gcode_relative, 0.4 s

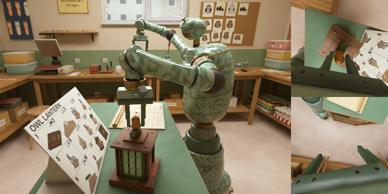R 504 -341 396, 1 2 -100, 82 57 2, 110. L 384 653 213, 0 0 -100, 98 19 0, 37. Base. Camera 289 1186 481, 11 -94 -31, -99 -11 0

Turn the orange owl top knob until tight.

T2 G91 G1 X-0.1 Y0.0 Z0.2 A-0.2 B-0.6 C47.5 S37.3
